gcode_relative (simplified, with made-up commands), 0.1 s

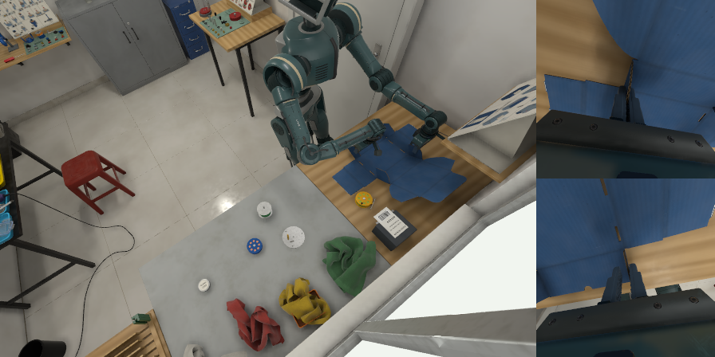R 380 -79 79, -21 7 -97, -29 -96 -1, 14. L 598 86 62, 0 1 -100, -27 -96 -1, 2. Base. Camera 601 -867 1116, -40 33 -86, 77 63 -11

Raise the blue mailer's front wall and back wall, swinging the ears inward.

T1 G91 G1 X-1.2 Y0.6 Z7.1 A-0.6 B-2.8 C0.0 S14.3
T2 G91 G1 X0.0 Y0.0 Z0.0 A0.0 B0.0 C0.0 S0.0
